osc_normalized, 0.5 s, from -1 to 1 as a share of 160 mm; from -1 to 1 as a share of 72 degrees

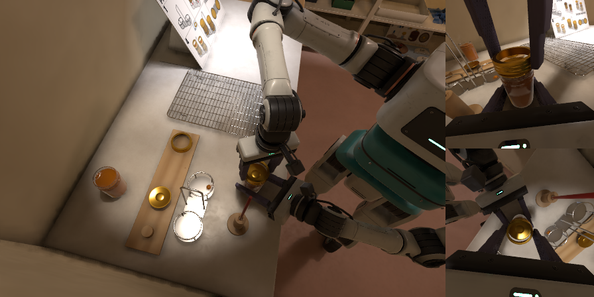R 410 -290 1030, 0 0 -100, 88 -47 0, 73. L 412 -312 941, 11 -92 -38, -99 -12 0, 62. Base. Camera 671 -191 1621, -36 -32 -88, -71 70 4

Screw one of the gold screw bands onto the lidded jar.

[0.003, 0.001, -0.047, 0.000, 0.000, 0.000, 0.01, 0.000, 0.000, 0.000, 0.000, 0.000, 0.000, 0.19, 0.000, 0.000, 0.000]
